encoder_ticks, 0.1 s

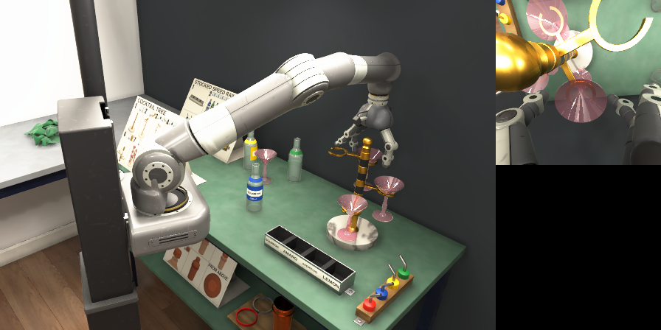R joints 17 56 51 61 -72 96 -104, 754 81 272, 1 -4 -100, -22 98 -4, 106, tips 0 -66 176, 30 116 164, 0 63 178, -30 125 157. Torso joints 832. Base. Camera -97 -917 879, 34 81 -47, 93 -37 3
2236,2688,2632,2740,1223,3136,869,106,0,-66,176,30,116,164,0,63,178,-30,125,157,832,0,0,2048

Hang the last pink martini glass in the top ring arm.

2229,2673,2628,2730,1228,3157,859,107,0,-66,176,30,122,159,0,64,178,-30,125,157,832,0,0,2048
